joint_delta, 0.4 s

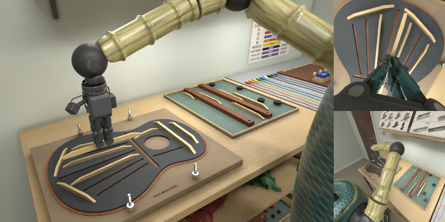R joints 120 -2 67 88 -57 -70 0, 651 273 106, 0 -1 -100, 98 -22 0, 6. Torso joints 492. Base. Camera 63 554 501, 66 -60 -45, -68 -73 -2

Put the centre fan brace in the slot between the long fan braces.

R476471491484484522486494 B500500500
